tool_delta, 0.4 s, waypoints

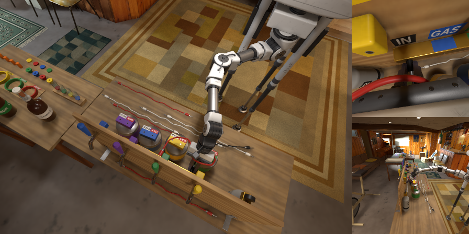R 120 818 168, -27 81 -51, -90 -2 44, 16. Base. Camera 1085, 5 88 47, 100 -5 0

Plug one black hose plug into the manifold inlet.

R497500498501498501512 B501500500
